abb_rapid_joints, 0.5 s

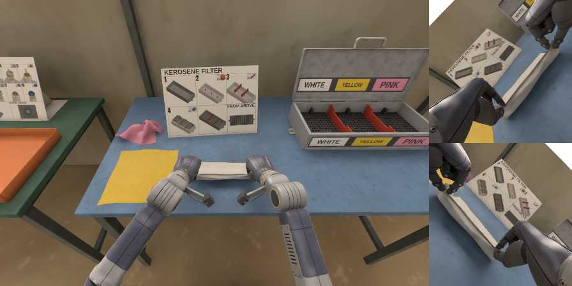R joints 24 3 -31 108 6 -51 -11, 527 -130 47, 40 1 -92, 88 29 38, 0, tips 15 37 125, 17 51 125, 7 45 63, -11 43 56, -22 42 51. L joints 47 17 -77 105 -7 -53 18, 525 70 45, 39 1 -92, -87 32 -37, 0, tips 9 -41 122, 17 -52 125, 7 -45 63, -10 -43 56, -22 -41 51. Torso joints 553. Base. Head 0 45. Camera 114 0 616, 70 0 -71, 0 -100 0
T_ROB_R: MoveAbsJ [23.6,3.3,-31.4,107.6,5.8,-50.6,-11.3], vmax, fine, tool0;
T_ROB_R: g_MoveTo 0.0;
T_ROB_R: Set_thumb [14.9,36.5,124.8];
T_ROB_R: Set_index [16.9,50.9,125.4];
T_ROB_R: Set_middle [6.5,44.9,62.8];
T_ROB_R: Set_ring [-10.5,43.2,55.7];
T_ROB_R: Set_little [-22.0,41.6,51.0];
T_ROB_L: MoveAbsJ [47.0,16.7,-77.0,105.1,-7.0,-53.3,18.2], vmax, fine, tool0;
T_ROB_L: g_MoveTo 0.0;
T_ROB_L: Set_thumb [8.7,-40.6,122.3];
T_ROB_L: Set_index [16.9,-52.3,124.7];
T_ROB_L: Set_middle [6.6,-44.8,63.0];
T_ROB_L: Set_ring [-9.8,-42.6,56.4];
T_ROB_L: Set_little [-22.1,-41.4,50.9];
Set_torso [552.8];
Set_base [0.0,0.0,0.0];
Set_head [-0.1,45.1];

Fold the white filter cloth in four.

T_ROB_R: MoveAbsJ [24.9,-8.4,-29.1,110.5,8.0,-38.9,-21.4], vmax, fine, tool0;
T_ROB_R: g_MoveTo 0.6;
T_ROB_R: Set_thumb [17.6,60.6,115.1];
T_ROB_R: Set_index [20.7,29.7,115.4];
T_ROB_R: Set_middle [6.5,44.6,62.9];
T_ROB_R: Set_ring [-10.7,43.5,55.5];
T_ROB_R: Set_little [-21.6,41.5,51.0];
T_ROB_L: MoveAbsJ [83.0,11.6,-113.6,107.9,-18.1,-43.8,21.1], vmax, fine, tool0;
T_ROB_L: Set_thumb [17.1,-57.4,115.8];
T_ROB_L: Set_index [19.8,-34.0,115.7];
T_ROB_L: Set_middle [6.6,-44.6,63.6];
T_ROB_L: Set_ring [-10.0,-42.3,57.0];
T_ROB_L: Set_little [-21.6,-41.5,51.6];
Set_base [0.0,-0.2,0.0];
